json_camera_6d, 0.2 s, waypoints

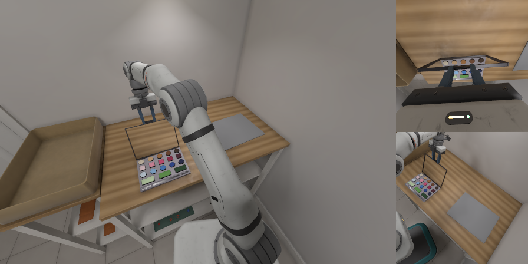R -239 -58 687, 9 87 49, 92 -27 30, 40. Base. Camera 1408, 0 -73 -69
{"arm": {"position": [-0.239, -0.058, 0.687], "rotation": [-0.393, -0.420, 0.818, 0.915, -0.267, 0.302], "gripper": 0.040}, "base": [0.000, 0.000, 0.000]}

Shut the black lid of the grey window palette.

{"arm": {"position": [-0.234, -0.054, 0.675], "rotation": [-0.392, -0.427, 0.815, 0.915, -0.269, 0.300], "gripper": 0.038}, "base": [0.000, 0.000, 0.000]}
